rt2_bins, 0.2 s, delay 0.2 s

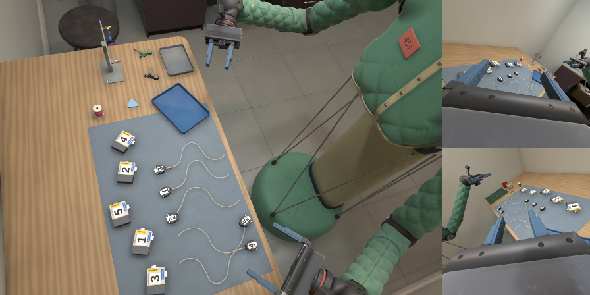R 568 -241 262, 37 89 -26, 90 -42 -13, 50. L 593 326 269, 70 -71 -7, -68 -70 20, 110. Camera 810 376 972, -23 -41 -88, -96 24 14

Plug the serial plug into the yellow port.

0 127 164 118 110 142 119 140 128 128 128 128 128 128 0
